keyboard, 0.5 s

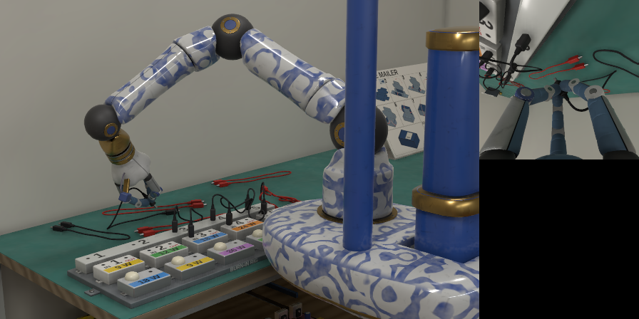R -214 496 1648, 28 80 53, -83 -8 55, 3, tips 0 -5 143, 11 3 145, -10 3 145. Base. Camera 599, 0 24 97, 100 2 0

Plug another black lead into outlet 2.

> a18 r2 s107 i11 e29 j33 z8 thumb 1 -1 1 index 0 1 0 middle 1 1 -1
